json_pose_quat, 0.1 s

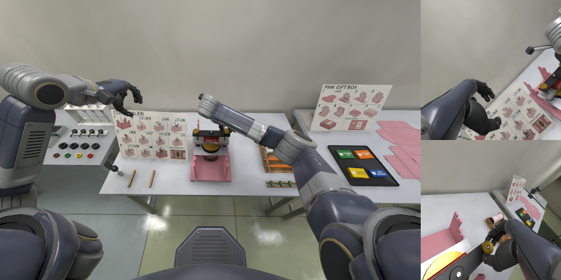R 568 -79 996, 4 2 -100, 47 -88 1, 22, tips 15 27 125, 24 65 126, 6 63 125, -10 42 56, -22 42 51. L 503 271 1193, 25 -7 -97, -93 25 -26, 42, tips 16 -18 124, 24 -75 125, 6 -76 125, -10 -40 66, -21 -39 60. Base. Head 0 52. Camera 109 2 1511, 61 0 -79, 0 -100 0
{"right": {"position": [0.568, -0.079, 0.996], "rotation": [0.003, -0.969, -0.245, -0.023], "gripper": 0.022, "thumb": [0.015, 0.027, 0.125], "index": [0.024, 0.065, 0.126], "middle": [0.006, 0.063, 0.125], "ring": [-0.010, 0.042, 0.056], "little": [-0.022, 0.042, 0.051]}, "left": {"position": [0.503, 0.271, 1.193], "rotation": [0.078, -0.605, 0.786, -0.105], "gripper": 0.042, "thumb": [0.016, -0.018, 0.124], "index": [0.024, -0.075, 0.125], "middle": [0.006, -0.076, 0.125], "ring": [-0.010, -0.040, 0.066], "little": [-0.021, -0.039, 0.060]}, "base": [0.000, 0.000, 0.000], "head": [0.000, 0.908]}

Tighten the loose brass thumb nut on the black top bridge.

{"right": {"position": [0.568, -0.080, 0.995], "rotation": [0.004, -0.950, -0.312, -0.022], "gripper": 0.027, "thumb": [0.015, 0.025, 0.125], "index": [0.024, 0.069, 0.126], "middle": [0.006, 0.067, 0.125], "ring": [-0.010, 0.043, 0.056], "little": [-0.021, 0.042, 0.050]}, "left": {"position": [0.503, 0.270, 1.193], "rotation": [0.078, -0.605, 0.786, -0.104], "thumb": [0.015, -0.018, 0.124], "middle": [0.006, -0.075, 0.125]}, "head": [-0.003, 0.906]}
